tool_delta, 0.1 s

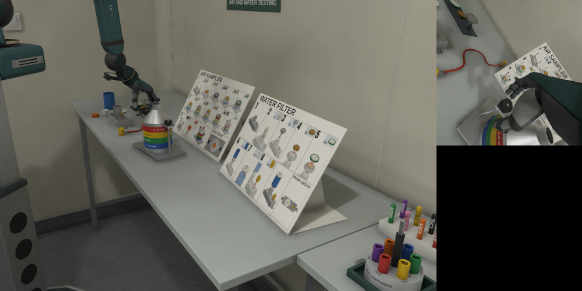R -287 417 1482, 7 99 -7, 67 0 74, 59, tips 15 10 124, 24 84 125, 6 84 125. Base. Camera 1412, 0 36 93, 100 0 0

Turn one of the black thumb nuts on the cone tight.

R499500501498494492494t500506499i500497500m500498499 B500500500
